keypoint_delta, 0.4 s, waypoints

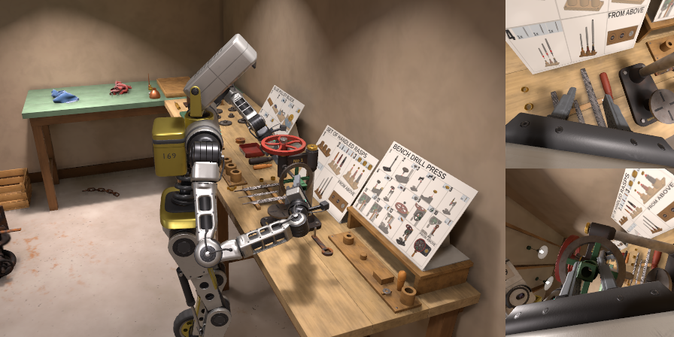R 172 725 1385, 10 -21 97, 45 88 15, 29. L 136 832 1767, 53 84 -10, -18 0 -98, 50. Base. Camera 1005, 1 44 90, 100 -1 0

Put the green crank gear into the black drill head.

R493499520512523503486473495 L500500500 B500500500
